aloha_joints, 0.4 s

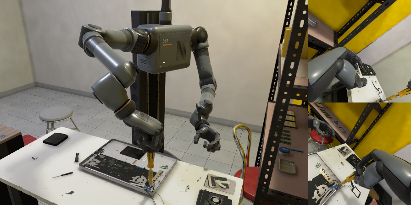R joints 68 90 -79 72 140 -56 -62, 586 -503 182, 3 4 -100, 74 68 5, 6, tips 17 31 123, 25 62 124, 6 45 63, -14 43 56. L joints 23 4 -48 81 132 21 -19, 561 -226 81, 32 -95 -4, -94 -32 9, 40, tips 16 -18 123, 26 -75 124, 6 -75 124, -13 -40 67. Torso joints 607. Camera 1070 -866 582, -73 57 -38, 61 79 1
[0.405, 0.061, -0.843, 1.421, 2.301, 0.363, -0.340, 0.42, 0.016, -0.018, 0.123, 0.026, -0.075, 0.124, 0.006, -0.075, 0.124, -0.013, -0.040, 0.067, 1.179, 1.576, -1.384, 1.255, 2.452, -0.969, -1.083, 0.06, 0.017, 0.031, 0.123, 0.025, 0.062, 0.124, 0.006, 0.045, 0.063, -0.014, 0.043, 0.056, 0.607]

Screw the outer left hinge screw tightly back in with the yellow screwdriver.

[0.405, 0.062, -0.843, 1.422, 2.301, 0.363, -0.340, 0.42, 0.016, -0.018, 0.123, 0.026, -0.075, 0.124, 0.006, -0.074, 0.124, -0.013, -0.041, 0.066, 1.173, 1.571, -1.383, 1.250, 2.452, -0.967, -1.087, 0.00, 0.022, 0.046, 0.118, 0.024, 0.048, 0.119, 0.006, 0.045, 0.063, -0.014, 0.043, 0.056, 0.607]
